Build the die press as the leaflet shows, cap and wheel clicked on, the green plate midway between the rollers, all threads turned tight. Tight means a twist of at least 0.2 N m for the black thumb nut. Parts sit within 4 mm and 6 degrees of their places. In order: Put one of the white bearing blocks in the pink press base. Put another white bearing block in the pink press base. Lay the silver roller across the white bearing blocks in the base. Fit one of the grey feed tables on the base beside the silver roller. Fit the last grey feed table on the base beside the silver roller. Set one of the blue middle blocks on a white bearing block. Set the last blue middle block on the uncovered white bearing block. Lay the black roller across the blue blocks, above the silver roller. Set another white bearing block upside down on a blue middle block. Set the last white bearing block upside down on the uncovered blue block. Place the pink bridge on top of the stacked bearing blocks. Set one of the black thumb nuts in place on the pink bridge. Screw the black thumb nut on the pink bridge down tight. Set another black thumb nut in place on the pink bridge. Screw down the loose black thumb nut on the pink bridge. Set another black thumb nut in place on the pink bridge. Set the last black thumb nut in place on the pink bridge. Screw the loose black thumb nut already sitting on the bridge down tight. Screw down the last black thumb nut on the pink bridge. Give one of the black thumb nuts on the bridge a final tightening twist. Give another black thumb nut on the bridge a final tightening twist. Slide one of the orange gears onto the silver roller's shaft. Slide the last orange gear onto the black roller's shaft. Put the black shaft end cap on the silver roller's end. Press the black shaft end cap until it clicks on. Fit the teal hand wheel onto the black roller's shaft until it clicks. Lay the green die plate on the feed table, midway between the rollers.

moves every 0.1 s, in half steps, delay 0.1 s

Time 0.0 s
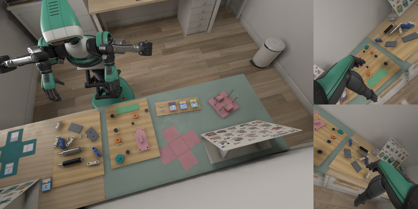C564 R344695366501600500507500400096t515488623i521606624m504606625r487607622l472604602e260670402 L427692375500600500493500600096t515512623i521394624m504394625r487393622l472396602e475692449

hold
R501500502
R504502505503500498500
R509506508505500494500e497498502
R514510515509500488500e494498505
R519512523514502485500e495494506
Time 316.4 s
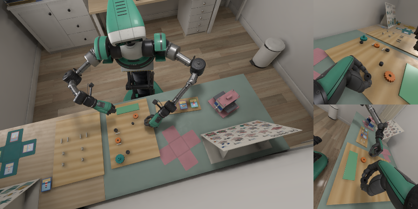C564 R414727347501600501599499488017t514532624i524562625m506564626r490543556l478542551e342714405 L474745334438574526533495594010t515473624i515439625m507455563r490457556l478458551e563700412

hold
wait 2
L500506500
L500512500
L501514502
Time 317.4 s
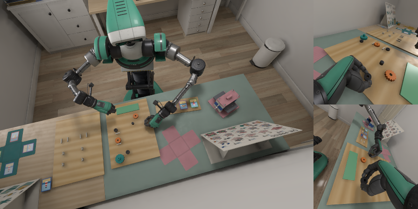C564 R414727347501600500599499488017t514532624i524562625m506564626r490543556l478542551e342714405 L474747335437573526533495594011t515473624i516439626m507455563r490457556l478458551e563701412

Lt500501500i499498500
Lt500501500i499496500
Lt500504500i499491500m500500502r500501501l500501501
Lt500509500i499484500r500501502
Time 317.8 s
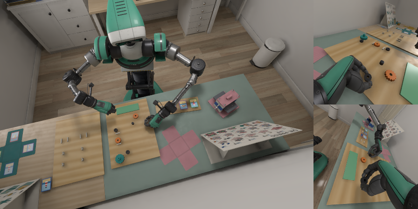C564 R414727347501600501599499488017t514532624i524562625m506564626r490543556l478542551e342714405 L474747335437573526533495594014t515476625i516439625m507455563r490457556l478458551e563701412

Lt500507500i499483500m500501507r500502506l501502505
Lt500502500i499484500m500500506r500501504l501501504
Lt500498500i499488500m500500506
Lm500500505r500502503l501501503
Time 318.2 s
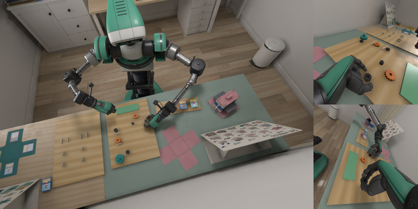C564 R414727347501600500599499488017t514532624i524562625m506564626r490543556l478542551e342714405 L474747335437573526533495594027t515483625i516425625m507456569r490459561l479460555e563701412

Lr500502503
Rm500490495 Li499497501r500501503l500501503
Li499498501r500500502
Li499499501m500500501
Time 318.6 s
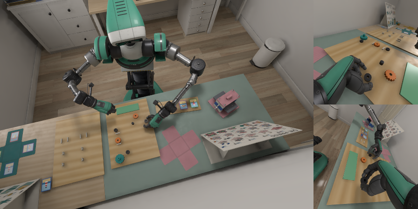C564 R414727347501600500599499488017t514532624i524562625m506564625r490543556l478542551e342714405 L474747335437573526533495594027t515481625i515421625m507456573r490461564l479461558e563701412

Li499500501r500499502l500499501
Li499501500
Li498501500
Li498501500
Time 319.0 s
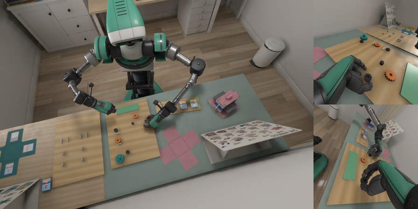C564 R414727347501600500599499488017t515531624i524562625m506564625r490543556l478542551e342714405 L475747334437573526533496594026t515481625i515422626m507456574r490460566l478461559e563701412

Li499502500
Li499502500
Li499503500
hold
L500498503i499504500
L500490503502500496500i499504499
L498474501499498488500e500470497
L498460501494496482500i501501500e500458497
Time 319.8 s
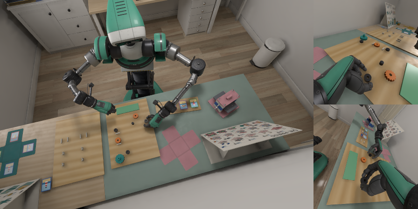C564 R414727347501600501599499488017t515531624i524562625m506564625r490543556l478542551e342714405 L474746335438574526533495594025t515481625i514426626m507456574r490460566l478461560e563700412

L497454502492496476500i501499500e495450496
L497452502491496472500
L498460504492496476500
L500478503495498484500
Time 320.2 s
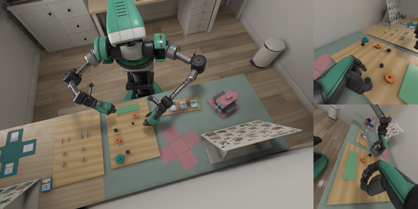C564 R414727347501600500599499488017t515531624i524562625m506564625r490543556l478542551e342714405 L474737335450584520529495595024t515481625i515426625m507456574r490460566l478461560e562690411

L500488500497500492500
L500496500
hold
hold
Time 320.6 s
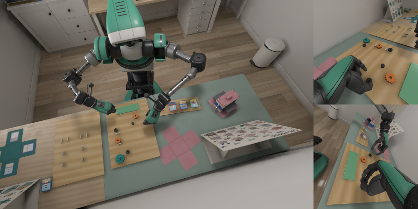C564 R414727347501600501599499488017t515531624i524562625m506564625r490543556l478542551e342715405 L475735335456588517528495596024t515481625i515426625m507456574r490460566l478461560e561687411

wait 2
Lt500503500i501495501m499500504
Lt500513501i503485502m498497522
Lt500524500i505476500m498475542
Lt500527498i507476498m499452544
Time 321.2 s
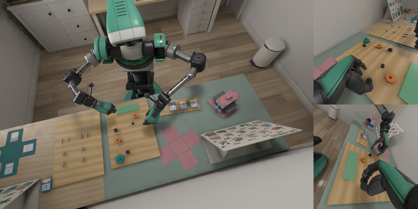C564 R414727347501600501599499488017t515531624i524562625m506564625r490543556l478542551e342714405 L474735335456588518528495596037t515488625i517416627m505456588r490460566l478461560e561687411

Lt500520497i504486498m501442528
Li504491498m501463509
Lm501480500
hold
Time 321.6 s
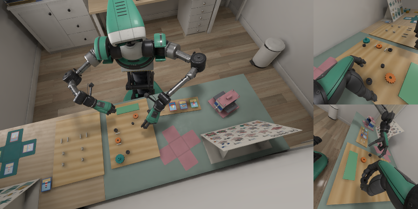C564 R414727347501600501599499488017t515531624i524562625m506564625r490543556l478542551e342714405 L474735335456588518528495596096t515512623i523395624m506399625r490460566l478461560e561687411

hold
hold
L500500500499498496500t500491501i500508501m500505500
L498500501497498492500t500485502i500513502m500510501
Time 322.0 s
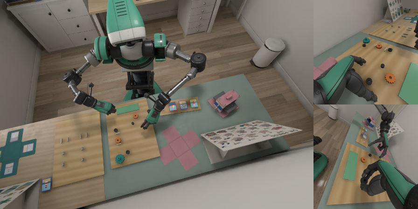C564 R414727347501600501599499488017t515531624i524562625m506564625r490543556l478542551e342714405 L474735335456588518528495596096t515512623i524394624m506394625r490460566l478461560e561687411

L497498502497498490500t500483502i500515501m500513501
L498498504495498486500t500486500i500512500m501513500
L500498503494498482500t500489500i500510500m501511500
L498498501493496480500t500490500i500511500m500512500
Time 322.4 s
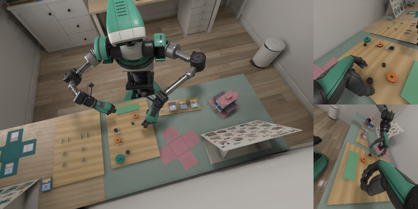C564 R414727347501600501599499488017t515531624i524562625m506564625r490543556l478542551e342714405 L475735335464592514526496596067t515493625i524412625m506409625r490460566l478461560e560685410

L497500502493496480500t500488500i500512500m500512500
L497500502493498480500i500510500m500512500
L497498502494498482500t500498500i500501500m500501500
L497498502494496482500t501493499i500504499m500504499r500500498l501500498
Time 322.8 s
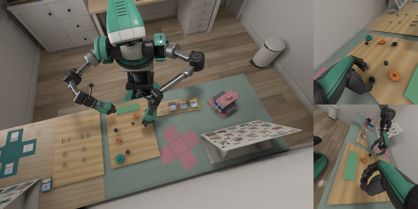C564 R414727347501600501599499488017t515531624i524562625m506564625r490543556l478542551e342714405 L475735335476597509523497597044t515482625i524424626m506422625r490460566l478461560e558681408

L498500504493496480500t500499500i500502500m500503500r499500500l501500500e484478492
L498500504493498480500t500496499i500504499m500505499r500500499
L497500502494498482500t500501500i500501500m500501500r500500501
Ri499491497m500491497 L497500502495498484500t500501500m500501500
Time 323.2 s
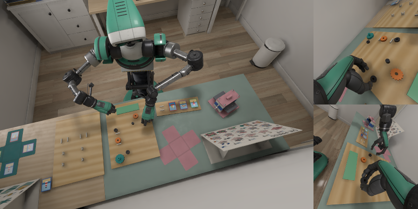C564 R414727347501600501599499488017t515531624i524562625m506564625r490543556l478542551e342715405 L475735336492600503520498598036t515478624i524427625m506426625r490460565l479461559e554677406

L497500502496498488500
L498498501497498492500
hold
L500500500499500498500
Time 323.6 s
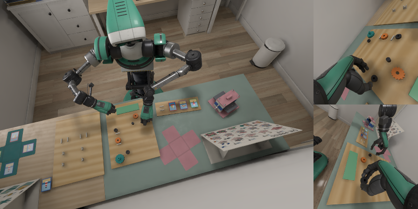C564 R414727347501600501599499488016t515532624i524562625m506564625r490543556l478542551e342715405 L474735336500600501519499598037t515479624i524427625m506427625r490460566l479461559e551675404

hold
hold
hold
L500512503
L500528503500498500500
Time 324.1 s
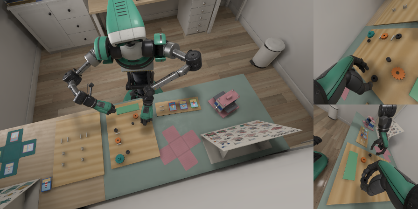C564 R414727347501600501599499488016t515532624i524562625m506564625r490543556l478542551e342715405 L475736336500600500519500598037t515479624i524427625m506427625r490460566l479461559e551675404

L498544504e494508492
L498550504499498498500
L498540504
L498524501t500498500i500502500m500502500
